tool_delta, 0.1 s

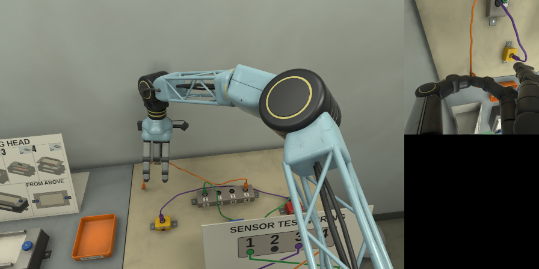R -186 717 626, -10 98 -19, 4 -18 -98, 0, tips 0 -12 159, 30 96 176, 0 6 162, -30 95 176. Base. Camera 1719, -3 69 72, 100 4 0

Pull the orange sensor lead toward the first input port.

R525497512500497500500t500511493i500498500m500483489r500500500 B500500500
